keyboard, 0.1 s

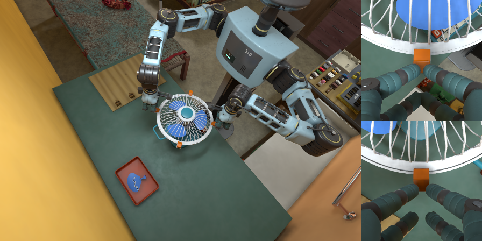R -56 724 419, 0 100 0, -21 0 -98, 7, tips 19 -10 131, 19 12 131, -19 12 131, -19 -12 131. L 273 730 351, 0 100 -2, 20 2 98, 2, tips 18 9 129, 19 -9 130, -19 -5 130, -19 4 130. Base. Camera 971, 10 89 43, 99 -11 0

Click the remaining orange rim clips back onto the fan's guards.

R> x7 thumb 0 2 0 index 0 -2 0 middle 0 -1 0 ring 0 1 0 L> x2
